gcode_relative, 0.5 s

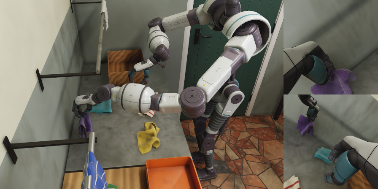R 570 18 1009, 22 0 -98, 98 0 22, 44, tips 21 26 153, 30 90 155, 6 90 155. L 916 258 973, 26 -6 -96, -94 19 -27, 2, tips 15 -44 153, 30 -66 155, 6 -67 157. Base. Camera 666 1351 1913, -7 -79 -60, -100 10 -1

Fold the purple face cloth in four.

T1 G91 G1 X0.0 Y0.0 Z0.0 A0.0 B0.0 C0.0 S44.2
T2 G91 G1 X11.7 Y0.6 Z0.2 A-0.3 B-1.4 C3.3 S0.0
